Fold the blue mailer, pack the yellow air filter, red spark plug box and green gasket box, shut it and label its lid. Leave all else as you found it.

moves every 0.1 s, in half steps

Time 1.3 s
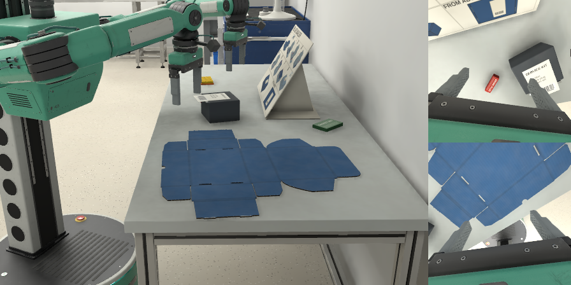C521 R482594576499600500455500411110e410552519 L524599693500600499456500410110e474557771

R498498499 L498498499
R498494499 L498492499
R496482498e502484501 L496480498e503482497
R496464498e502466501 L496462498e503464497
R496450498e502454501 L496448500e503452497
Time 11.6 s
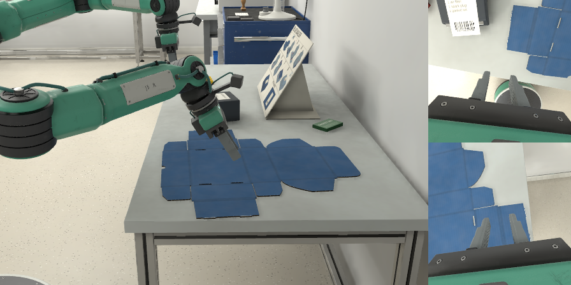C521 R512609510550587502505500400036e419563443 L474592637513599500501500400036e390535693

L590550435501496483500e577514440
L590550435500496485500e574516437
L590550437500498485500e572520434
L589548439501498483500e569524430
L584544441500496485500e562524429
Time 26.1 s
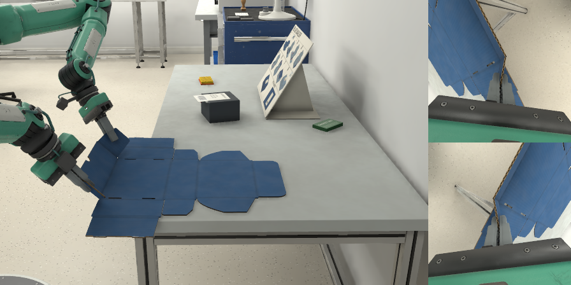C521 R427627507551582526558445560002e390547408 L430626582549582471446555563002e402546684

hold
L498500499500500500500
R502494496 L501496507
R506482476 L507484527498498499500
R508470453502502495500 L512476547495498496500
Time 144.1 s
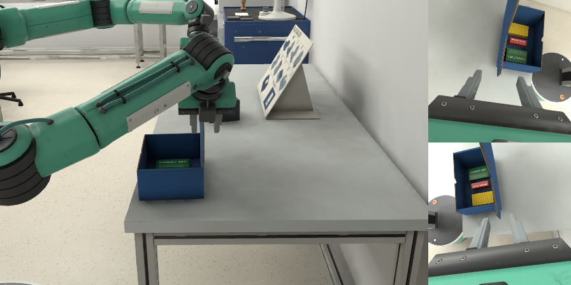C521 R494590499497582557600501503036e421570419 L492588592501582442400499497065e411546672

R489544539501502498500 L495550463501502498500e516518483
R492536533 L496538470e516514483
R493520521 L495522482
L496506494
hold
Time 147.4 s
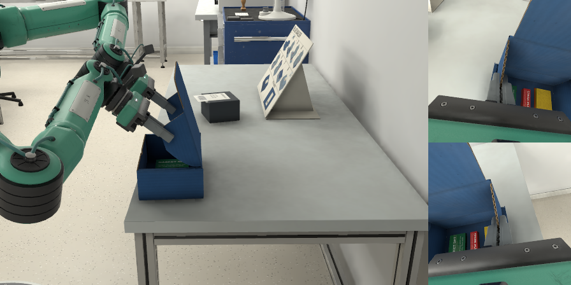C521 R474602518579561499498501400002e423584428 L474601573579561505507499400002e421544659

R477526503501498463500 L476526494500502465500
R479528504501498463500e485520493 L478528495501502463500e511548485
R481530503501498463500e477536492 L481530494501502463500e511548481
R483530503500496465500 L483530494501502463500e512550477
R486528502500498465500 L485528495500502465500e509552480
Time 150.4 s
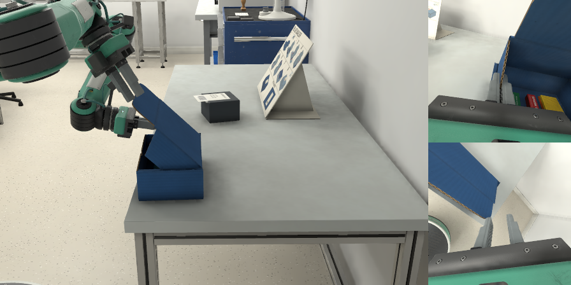C521 R458574518547587483570452447026e429527435 L468611572598518504505498400002e425562652

R533482572491450553500e526494560
R528500579499446552500e532520565
R523512581504442550500
R518518578507446543500
R516520573510458531500
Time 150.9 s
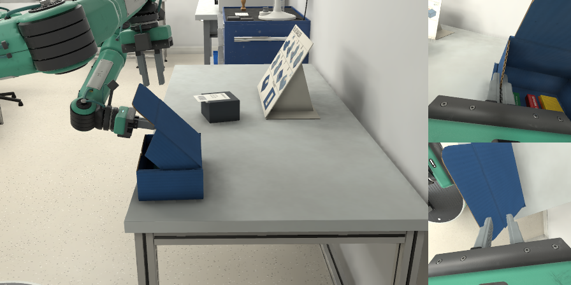C521 R465574538508600496599492491026e436530452 L468611572598518504505498400002e425562652

R511514558510474518500
R504506530504488506500
hold
hold
hold
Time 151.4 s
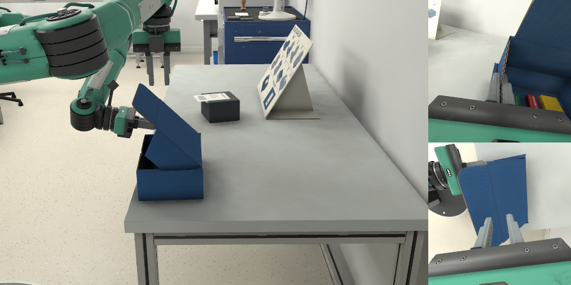C521 R467576546500600500600500502026e439534459 L468611572598518504505498400002e425562652

hold
R496518498500500500534
R492536499
R488548497
R486546496501500498500e500522489
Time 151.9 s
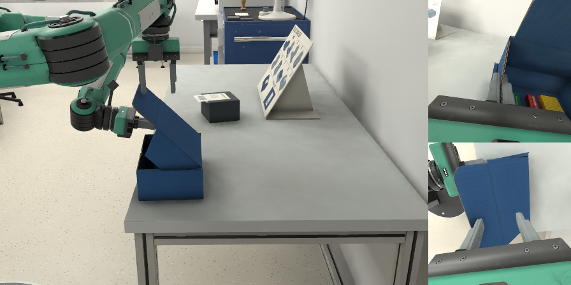C521 R466583546500600500600500502060e439537458 L468611572598518504505498400002e425562652

R479544497502500495500e498516484
R475544497501500492500
R479548497500500489500
R486550498499500487500
R499548497499500488500
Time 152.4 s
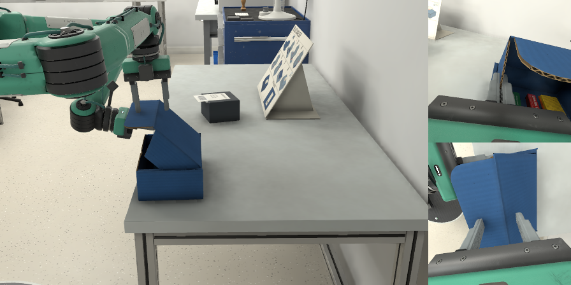C521 R462593545506600501600494502060e439541454 L467612572598518504504498400002e425562652

R512548499
R522544499
R522530499501500498500
R501504498
R477480496
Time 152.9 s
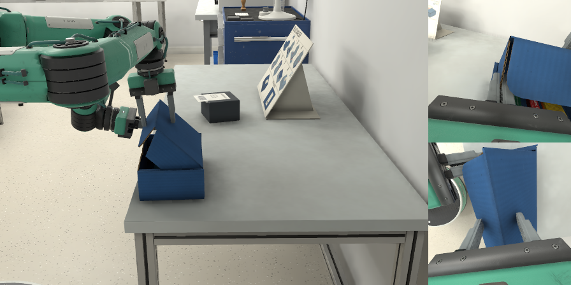C521 R465601545510600501600490502061e439545455 L468612572598519504505498400002e425562652

R470468498499500497497 L496496498
R474468499
R485480500500500500500
hold
hold
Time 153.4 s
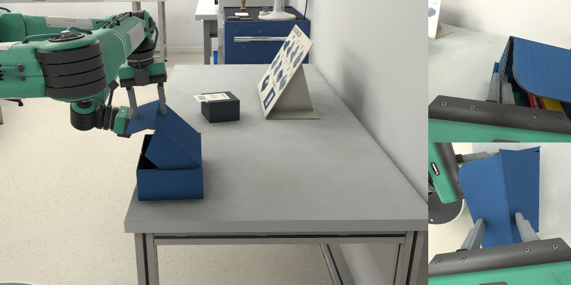C521 R460596545510599500599490502058e439543454 L468612572598519504505498400002e424562653

hold
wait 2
L498498499501500498520
hold
R498498499500500500503
hold
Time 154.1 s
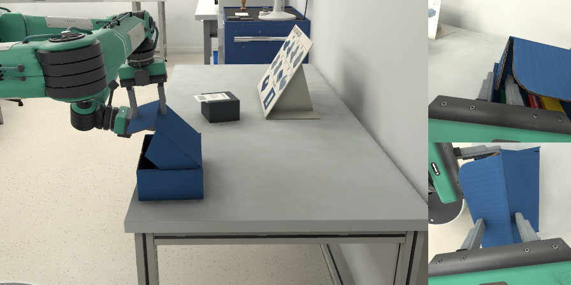C521 R460596545510599500599490502059e439543454 L468611572598519504505498400022e425562652

L479494497
L446488498
L420482512511496505500e501504498
L410480543529490513500e501484503
L432480573548488524500e491460520
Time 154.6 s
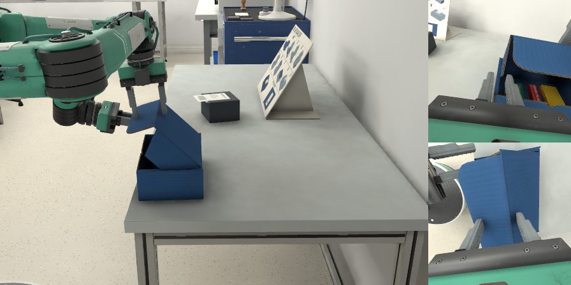C521 R460595545510599500599490502061e439543454 L454609576597523509507507401022e425562653

L467486597561486534500e479438541
Re500504500 L507492606565486545500e470422552
Re500496500 L537496602562488552500e462418551
L564498588555492558500e466416537
L583500568545496560500e478422521
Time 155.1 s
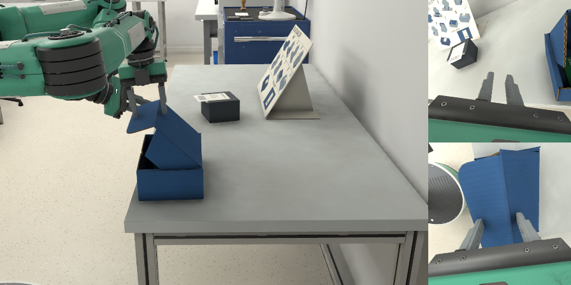C521 R460595545510599500599490502061e439542454 L457607601580547536501560420022e417543664

L597500552537500565500
L603498544529506568500
L601502524519512570500
L599506490508516569500
L589512452498522567500
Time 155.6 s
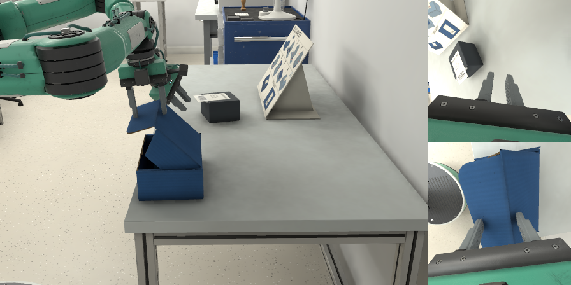C521 R460595545510599500599490502061e439541454 L484608609545576546457564437022e419531659

L578514425490526566500
L571514411481530562500
L568514408472534558500e552542405
L562518407462538551500e545556409
L551520402455540546500e540570406
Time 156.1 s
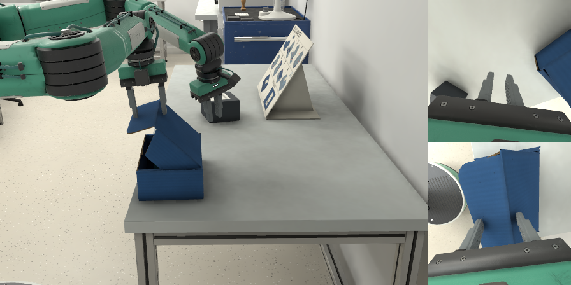C521 R460596545510600500599490502061e439542454 L504612588507598521416517448022e432539637

L530526399448542538500e531574417
L508532394440542530500
L491536393436540520500
L482538389433536512500
L481534397443528505500
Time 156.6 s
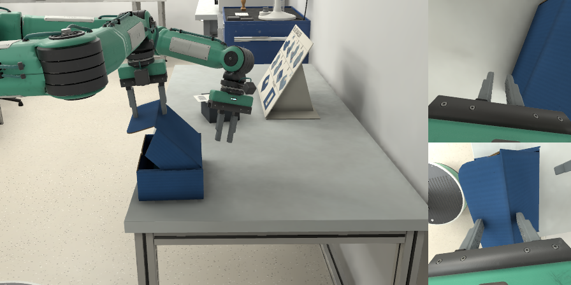C521 R460595545510599500599490502061e439541454 L507620560481594471404476485022e436559621

L482528417464518501500e500548461
L486518443483508499500e504520467
L492506474494502499500e503510479
hold
hold
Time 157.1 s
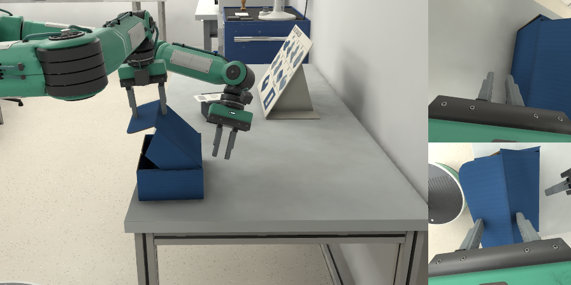C521 R460595545510599500599490502061e439542454 L505624547477587457403474498022e436565616

hold
hold
L479504497500500500478
L463510494
L459510495
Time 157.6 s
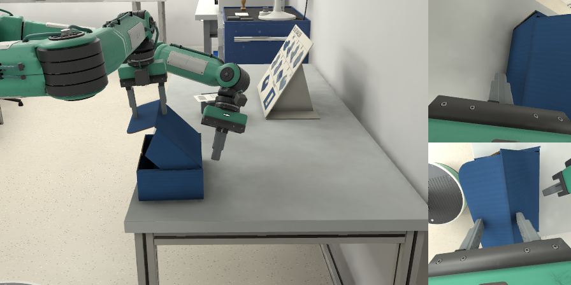C521 R460595545510600500599490502061e439542454 L501625546477587457404474498000e436566620

L462506496
L466502498
R500502500 L471498500
R500512500501500498500 L482496501
R503522499500500496500
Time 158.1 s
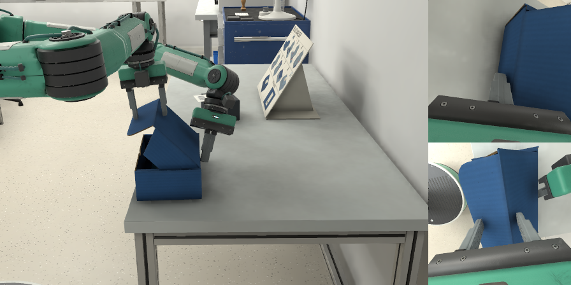C521 R461596545510599501599490502062e439542454 L494627546478587457403474498000e434567627

R505528498500500485500
R507528499501500474500
R509528500502500477500
R509526500499500487500
R513526499499500497500
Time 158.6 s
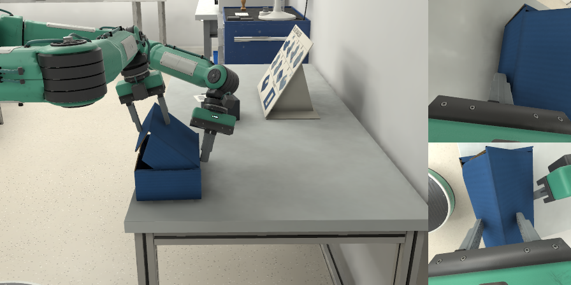C521 R463604545525597501597475502062e439545453 L494626546477587457403474498000e434567627

R515526500500500504500
R512526499
R507526499501500498500
R500526500501500487500
R494526499500500480497
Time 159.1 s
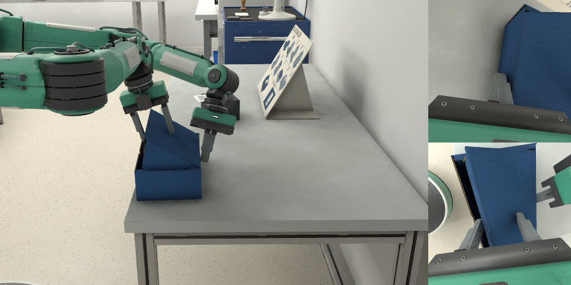C521 R464610545528596501596472502062e439548453 L494626546477587457403474498000e434567627

R489520500500500476500e500498500
R487516499500500480500e500496500
R489508500500500489500e500502500 Le501498494
hold
R496500500500500500500
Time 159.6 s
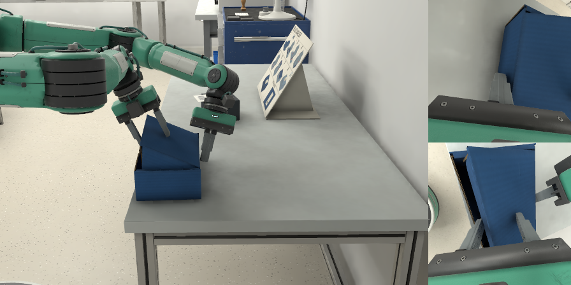C521 R463613545539592501592461502060e439548453 L494626546477587457404474498000e434567627

hold
hold
hold
R485502500500500511516
R472508498499500522500
R472516498499500532500
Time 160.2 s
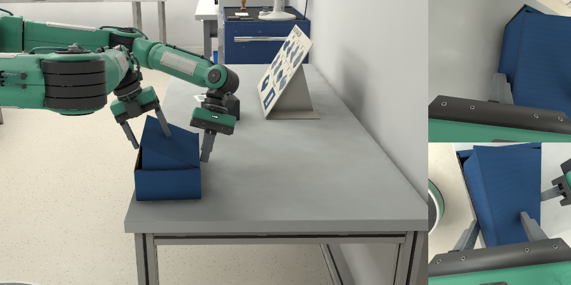C521 R460614545533594501594467502077e439549453 L494626546477587457404474498000e434567627

R477524498498500539500
R485528500500500539500
R491526500499500537500
R494522499498500528500
R496516500499500517500
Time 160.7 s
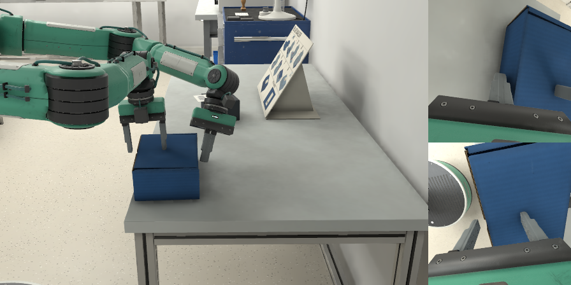C521 R457619545505600500600495502076e439555454 L494626546477587457404474498000e434567627

R497510501500500509500
hold
hold
hold
R496490498 L512484512500500500530
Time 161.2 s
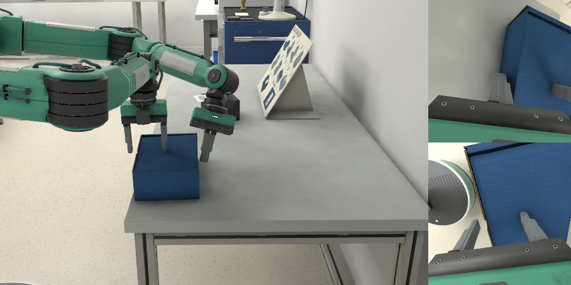C521 R457620545501600500600499502077e439556455 L494626546477587457404474498000e434567627

R496472498 L524466524
R500452496501504503500 L533448539
R501444487500512500500e499470488 L530438551
R506454472500526500500 L527426571501500498500
R513470457500538500500 L520424588502500495500e494458539
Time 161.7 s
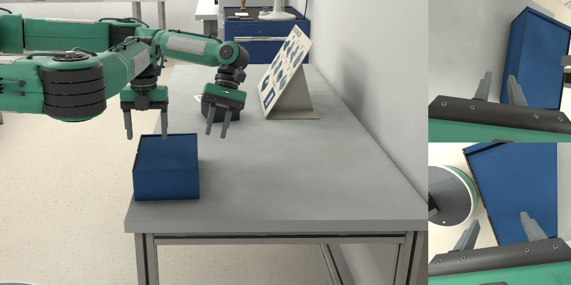C521 R458610541500600500599500489076e439550452 L502611560478588457403475498030e434560630

R515484452500544500500 L509438603507496484500e475454579
R515488452500544500500 L496458612513492471500e460458609
R513490451500544500500e488496464 L482484619520486456500
R515488452500544500500e487492466 L470500620522484446500e421472638
R515490452500544500500e484494462 L465506618524484443500e408488632
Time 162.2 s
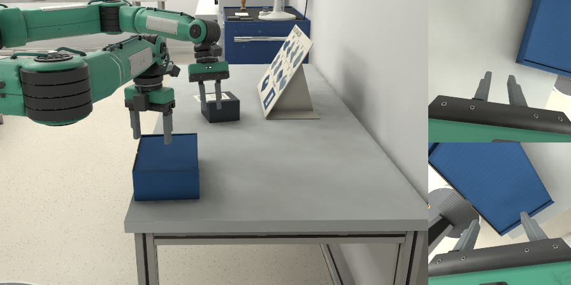C521 R463607528500600500587500451076e435548441 L499605590514594471402511486030e421549660

R514494449500544500500e485502465 L465510618524484443500e406496611
R516488450500544500500e484494467 L468500615524484443500
R514490449500544500500 L465502618525484443500
R516490450500544500500 L465500618525484443500
R516490450500542500500 L465500618524484443500
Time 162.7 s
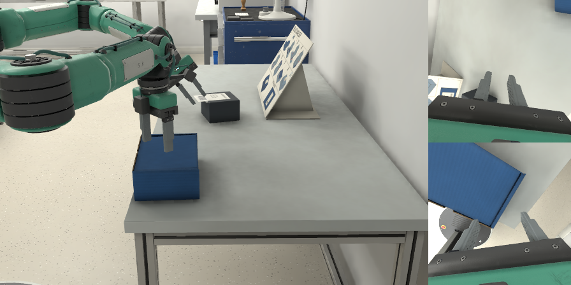C521 R467605516500600500563500423076e430547431 L491606618559581493420557481030e393549687

R516492450500542500500 L465498618524484443500
R516490450500544500500 L462496619526484442500
R516490450500544500500 L460494618526484442500e402528537
R514490449500544500500 L462496614524484443500e416522526
R513492451500544500500 L473518600520486450500
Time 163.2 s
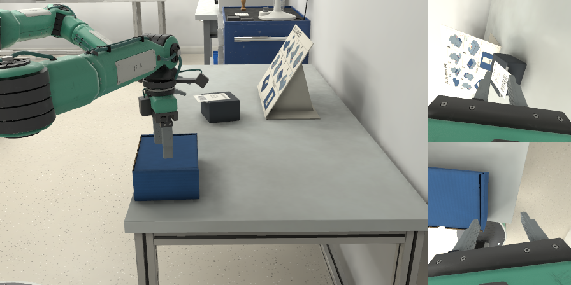C521 R471602502500600500524500403076e425546423 L480606652591536519466593490030e366557699

R514492454500542500500 L486546579518488460500
R513492462500534500500 L501554547511494476500
R509494471500524500500 L509546519
R503496484 L507526503
hold
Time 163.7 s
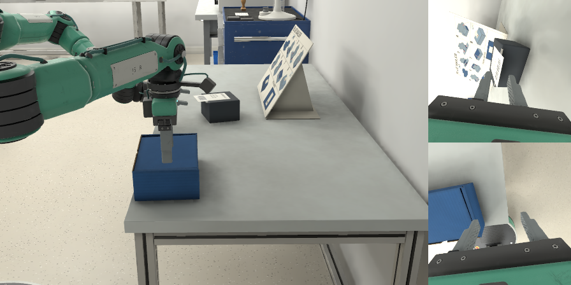C521 R474601495500600500502500400076e422546418 L481617660595521524480598494030e364563699

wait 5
L499496497
hold
hold
L499498497
hold
L510502502
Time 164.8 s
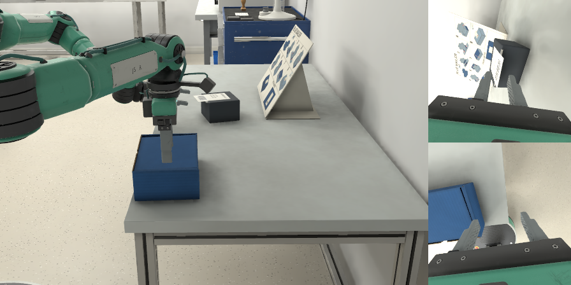C521 R474601495500600500503500400076e422546418 L481617660595521525479598494030e365563699

L533508510
L546510514
L547510517
L533506510
L514500504
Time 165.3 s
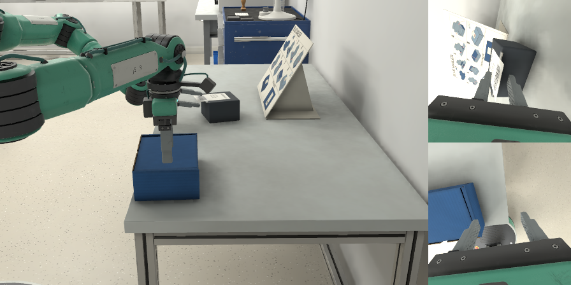C521 R474601495500600500503500400076e422546418 L491620664595521524479598495030e371565697

hold
hold
L498498499
hold
L497500501
hold
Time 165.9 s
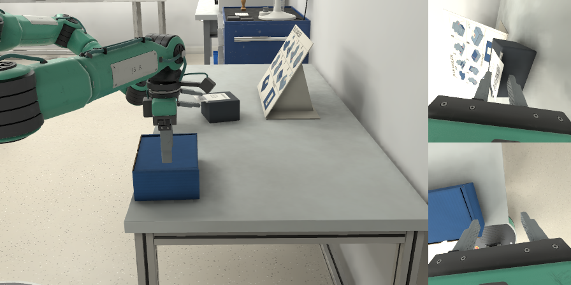C521 R474601495500600500503500400076e422546418 L491620664595521524479598494030e371565697

hold
hold
L499498497501500498470
hold
L500496500
L498502499
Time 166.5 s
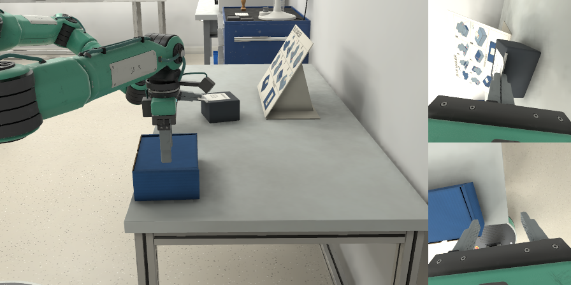C521 R473601495500600500503500400076e422546418 L492618664595519525482598495000e371565697

hold
L498514499
L500504500
L502486501e501482503
L510466502
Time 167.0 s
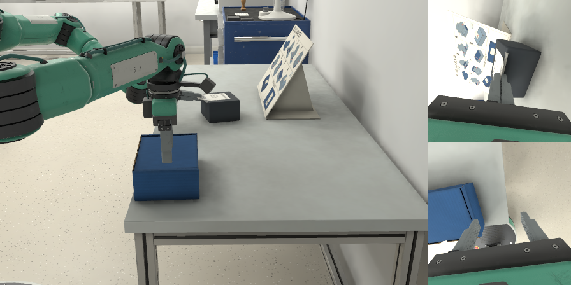C521 R474601495500600500503500400076e422546418 L492617664595520525481598495000e371565697

L522450505
L524450504
L522444505499502502500
L507440490
L487442461500502500500
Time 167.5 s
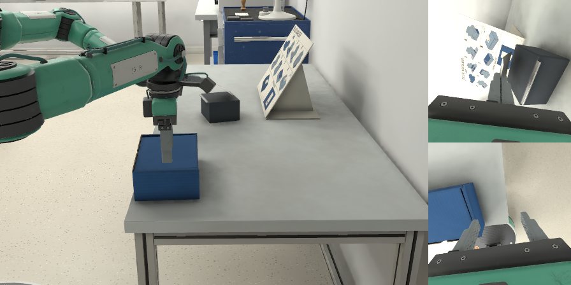C521 R474601495500600500503500400076e422546418 L497603664595521524480598495000e371560697

L473458429501504498500
L468480406501504498500
L469496394501504498500e540510485
L468502391501506498500e549510478
L468502391501506498500e553514475
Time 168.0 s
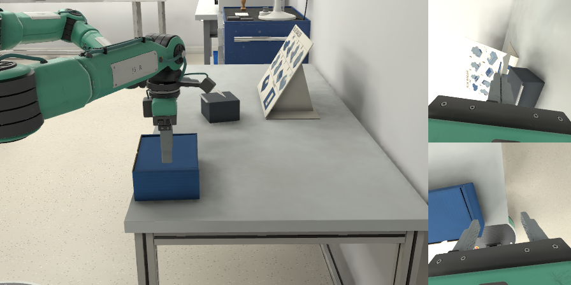C521 R474601495500600500503500400076e422546418 L489600638596520520481598496000e377561695

L466502390501506498500e556516473
L466502390499506497500
L466500390499506497500
L468500391501506498500
L468500391501506498500e570524451
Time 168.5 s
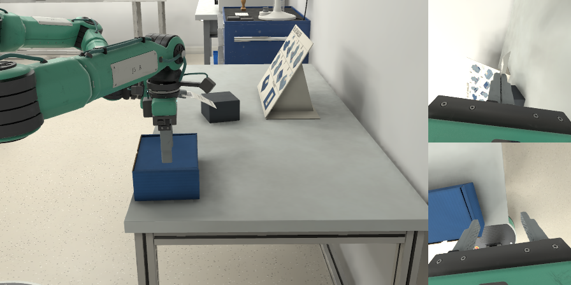C521 R474601495500600500503500400076e422546418 L480601610597518515482598497000e391567686

L468502391501506498500e573528441
L466502390499506497500e573528436
L465502392499506497500
L467500393501506498500
L467500393501506498500e565534415
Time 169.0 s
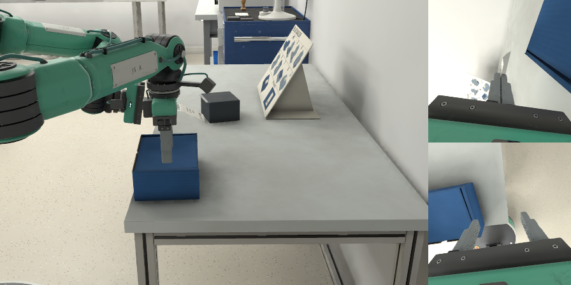C521 R474601495500600500503500400076e422546418 L472601582598517509484599498000e409575669

L467500393e563532408
L465502392501506498500e557532403
L466502390501506498500e551532400
L467502393499506497500e543532399
L467502393499506497500e536530396
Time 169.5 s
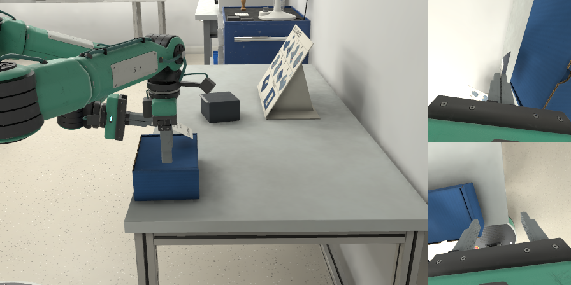C521 R474601495500600500503500400076e422546418 L464602553599515505485599499000e424583644

L470502405e528524408
L476500428500504500500
L485498456500504500500
L492498483
hold
